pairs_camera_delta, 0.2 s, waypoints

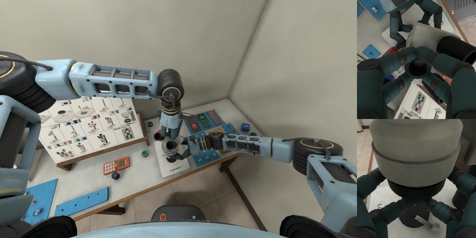R -28 155 593, -96 24 13, -12 -79 60, 62, tips 18 -39 130, 19 39 131, -19 6 124, -19 -5 123. L -24 53 483, -1 63 78, -34 73 -59, 0, tips 20 5 127, 19 -6 128, -19 -11 129, -19 15 131. Base. Head 0 50. Camera 1460, 0 -64 -77

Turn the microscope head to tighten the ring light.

R: position x=+0 y=+0 z=+0 rotation rx=-0.4 ry=+0.1 rz=-0.1 grip=-15 thumb thumb_x=+0 thumb_y=+38 thumb_z=-10 index index_x=-1 index_y=-53 index_z=-24 middle middle_x=+0 middle_y=-18 middle_z=-11 ring ring_x=+0 ring_y=+17 ring_z=-11 | L: position x=+5 y=+9 z=-7 rotation rx=-0.3 ry=+21.3 rz=+25.9 thumb thumb_x=-2 thumb_y=-9 thumb_z=-5 index index_x=+0 index_y=+21 index_z=-13 middle middle_x=+0 middle_y=+25 middle_z=-14 ring ring_x=+0 ring_y=-30 ring_z=-16 | base forward=+0 left=+0 turn_left=+0.0 | head pan=-0.1 tilt=+0.0
